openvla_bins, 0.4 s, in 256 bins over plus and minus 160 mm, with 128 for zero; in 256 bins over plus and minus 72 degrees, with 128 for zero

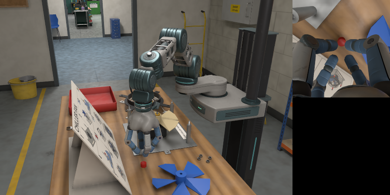R -9 185 926, 1 92 38, 25 37 -90, 27, tips 0 -23 157, 23 0 157, 0 23 157, -23 0 157. Base. Camera 597, -1 -92 -38

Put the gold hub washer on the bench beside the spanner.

141 49 151 128 128 128 46 128 127 129 128 128 129 128 129 129 128 128 129 128 128 128
